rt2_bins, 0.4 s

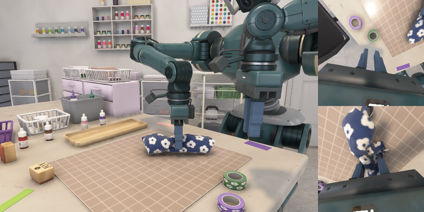R 437 -39 32, 0 1 -100, -70 -71 0, 32. L 458 182 131, 1 -1 -100, -71 -70 0, 18. Base. Camera 889 360 271, -67 -71 -21, -73 68 -1

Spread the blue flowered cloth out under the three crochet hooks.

0 128 128 128 128 127 128 222 128 128 128 128 128 128 212 128 128 128
